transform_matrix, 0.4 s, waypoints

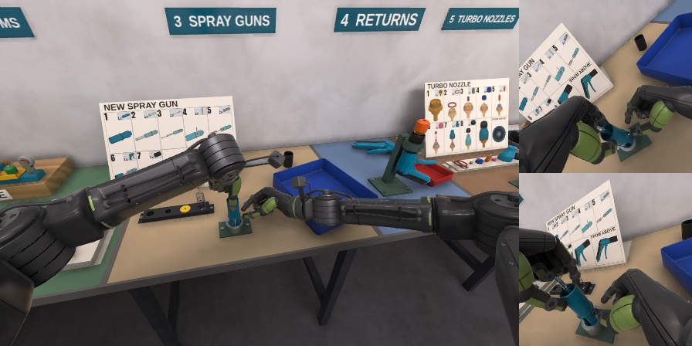R 559 -72 827, 2 88 -48, 100 -1 1, 4, tips 15 33 124, 16 61 125, 6 44 74, -10 40 66, -21 40 59. L 546 -35 887, 1 2 -100, -100 1 -1, 14, tips 16 -27 124, 15 -68 125, 7 -45 63, -10 -43 56, -22 -42 51. Base. Head -11 35. Camera 109 -19 1282, 80 -16 -58, -20 -98 0
right matrix: -0.006 1.000 0.015 0.559 0.477 -0.010 0.879 -0.072 0.879 0.013 -0.476 0.827; gripper: 0.004; thumb: 0.015 0.033 0.124; index: 0.016 0.061 0.125; middle: 0.006 0.044 0.074; ring: -0.010 0.040 0.066; little: -0.021 0.040 0.059
left matrix: -0.010 -1.000 0.007 0.546 -1.000 0.011 0.015 -0.035 -0.015 -0.007 -1.000 0.887; gripper: 0.014; thumb: 0.016 -0.027 0.124; index: 0.015 -0.068 0.125; middle: 0.007 -0.045 0.063; ring: -0.010 -0.043 0.056; little: -0.022 -0.042 0.051
base: 0.000 0.000 0.000
head: -0.199 0.620

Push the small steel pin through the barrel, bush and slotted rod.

right matrix: -0.006 1.000 0.015 0.561 0.477 -0.011 0.879 -0.070 0.879 0.012 -0.476 0.827; thumb: 0.015 0.034 0.124; middle: 0.006 0.044 0.073; little: -0.022 0.040 0.059
left matrix: -0.010 -1.000 0.007 0.546 -1.000 0.010 0.015 -0.035 -0.016 -0.007 -1.000 0.886; gripper: 0.000; thumb: 0.018 -0.039 0.121; index: 0.017 -0.057 0.123
